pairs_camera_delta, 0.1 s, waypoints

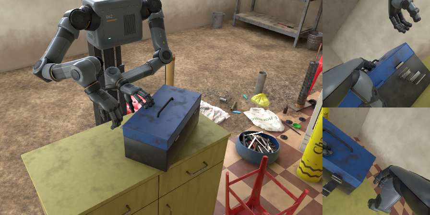R -198 50 1109, -3 83 56, 87 29 -39, 43, tips 17 17 123, 26 77 125, 6 77 125, -15 77 121. L -103 5 1320, 43 89 14, -63 18 76, 96, tips 16 13 122, 30 -114 120, 6 -117 122, -19 -113 119. Camera 884, 2 -83 -55

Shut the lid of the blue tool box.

R: position x=+1 y=+2 z=-1 rotation rx=+0.0 ry=-0.4 rz=-0.1 grip=-1 thumb thumb_x=+0 thumb_y=+0 thumb_z=+0 index index_x=+0 index_y=+0 index_z=+0 middle middle_x=+0 middle_y=+0 middle_z=+0 ring ring_x=+0 ring_y=+0 ring_z=+0 | L: position x=+1 y=+11 z=+6 rotation rx=+1.7 ry=-0.4 rz=+1.2 grip=-5 thumb thumb_x=+0 thumb_y=+1 thumb_z=+0 index index_x=-2 index_y=+25 index_z=+8 middle middle_x=+0 middle_y=+29 middle_z=+4 ring ring_x=+1 ring_y=+16 ring_z=+5
